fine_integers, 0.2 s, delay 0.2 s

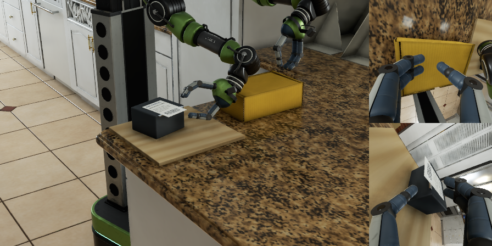R 586 -378 1017, -39 -91 -14, -37 1 93, 47, tips 0 -32 146, 12 31 147, -12 31 147. L 686 -22 1076, 0 -39 -92, -26 -89 37, 22, tips 0 20 145, 12 -19 147, -12 -19 147. Base. Camera 1658 -1564 1651, -62 67 -40, 74 67 -2
58556,-37776,101708,15938,-6351,-342,4652,0,-3244,14571,1152,3147,14680,-1152,3090,14668,68612,-2195,107551,27240,-3622,689,2157,0,1985,14500,1152,-1860,14671,-1151,-1905,14681,0,0,0

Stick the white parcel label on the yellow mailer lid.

58557,-40795,101638,15949,-6345,-348,3265,0,-2424,14573,1151,2434,14680,-1152,2419,14668,68653,-2204,107510,27238,-3617,677,2213,0,1964,14502,1152,-1825,14619,-1151,-1972,14680,19,18,4
